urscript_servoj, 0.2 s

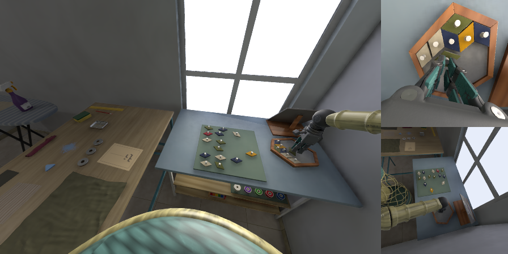R joints 118 35 34 86 121 57 -60, 841 -318 63, 0 1 -100, 100 0 0, 10. Torso joints 615. Camera 125 37 670, 67 33 -67, 45 -89 0
servoj([2.0624, 0.6057, 0.5983, 1.5044, 2.1130, 0.9890, -1.0451])
rq_move(233)
set_torso([0.615])

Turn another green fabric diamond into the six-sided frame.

servoj([2.0631, 0.6063, 0.5977, 1.5067, 2.1119, 0.9877, -1.0437])
rq_move(255)
